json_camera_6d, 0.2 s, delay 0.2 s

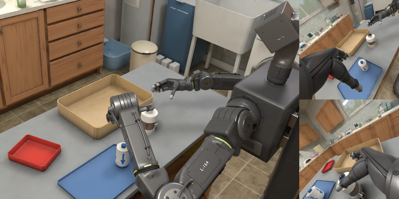R 55 -32 1516, -65 59 -48, -76 -43 49, 81, tips 13 -10 103, 18 89 104, 3 90 105, -10 90 102, -24 88 86. L -81 96 1149, 10 77 63, 42 54 -73, 81, tips 13 10 103, 18 -89 104, 3 -90 105, -11 -90 102, -24 -88 86. Base. Camera 1800, 11 -82 -56
{"right": {"position": [0.055, -0.032, 1.516], "rotation": [-0.081, -0.681, -0.728, -0.755, -0.435, 0.491], "gripper": 0.081, "thumb": [0.013, -0.010, 0.103], "index": [0.018, 0.089, 0.104], "middle": [0.003, 0.090, 0.105], "ring": [-0.010, 0.090, 0.102], "little": [-0.024, 0.088, 0.086]}, "left": {"position": [-0.081, 0.096, 1.149], "rotation": [0.901, -0.338, 0.272, 0.423, 0.540, -0.728], "gripper": 0.081, "thumb": [0.013, 0.010, 0.103], "index": [0.018, -0.089, 0.104], "middle": [0.003, -0.090, 0.105], "ring": [-0.011, -0.090, 0.102], "little": [-0.024, -0.088, 0.086]}, "base": [0.000, 0.000, 0.000]}

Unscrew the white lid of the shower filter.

{"right": {"position": [0.055, -0.032, 1.516], "rotation": [-0.081, -0.681, -0.728, -0.755, -0.435, 0.491], "gripper": 0.081, "thumb": [0.013, -0.010, 0.103], "index": [0.018, 0.089, 0.104], "middle": [0.003, 0.089, 0.105], "ring": [-0.011, 0.090, 0.102], "little": [-0.024, 0.088, 0.086]}, "left": {"position": [-0.050, 0.076, 1.216], "rotation": [0.981, -0.164, -0.100, 0.036, 0.669, -0.743], "gripper": 0.081, "thumb": [0.013, 0.010, 0.103], "index": [0.018, -0.089, 0.104], "middle": [0.003, -0.090, 0.105], "ring": [-0.011, -0.090, 0.102], "little": [-0.024, -0.088, 0.086]}, "base": [0.000, 0.000, 0.000]}
